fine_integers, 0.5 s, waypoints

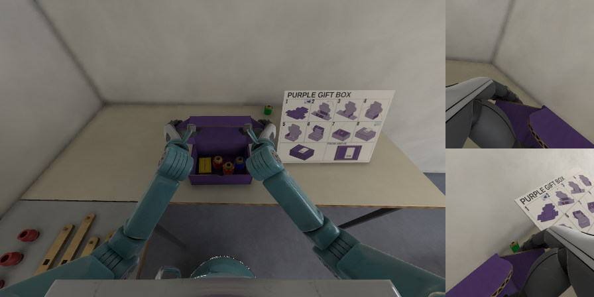R 571 -107 962, 80 43 -42, 48 -88 1, 72, tips 15 5 125, 21 91 126, 4 93 124. L 569 125 962, 81 -41 -42, -46 -89 -1, 71, tips 15 -5 125, 21 -90 125, 5 -92 125. Base. Head 0 50. Camera 155 0 1334, 64 0 -77, 0 -100 0
57135,-10681,96241,-23741,-6087,-15167,7243,1526,452,12461,2115,9117,12554,435,9274,12442,56912,12516,96210,23884,-5850,15241,7093,1461,-498,12467,2139,-8985,12543,474,-9197,12476,0,0,0,0,8729

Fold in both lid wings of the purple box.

55730,-12657,96086,-24046,-5614,-15185,7875,1553,34,12454,2111,9360,12548,458,9384,12522,55523,14535,96035,24208,-5424,15255,7859,1470,-24,12411,2134,-9327,12509,460,-9387,12536,-14,-3,2,29,8730
